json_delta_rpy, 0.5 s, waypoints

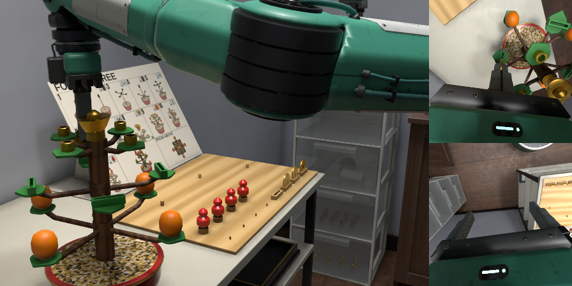R 410 -407 342, 0 0 -100, 0 100 0, 110. L 663 441 245, 0 0 -100, -73 69 1, 2. Base. Camera 184 998 431, 41 -87 -28, -91 -42 -1

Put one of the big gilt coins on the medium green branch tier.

{"right": {"position": {"x": -0.2, "y": 0.0, "z": 0.1}}, "left": {"position": {"x": -6.3, "y": -4.0, "z": -9.6}, "rotation": {"roll": 0.0, "pitch": 0.0, "yaw": -0.7}, "grip": 0.00}}
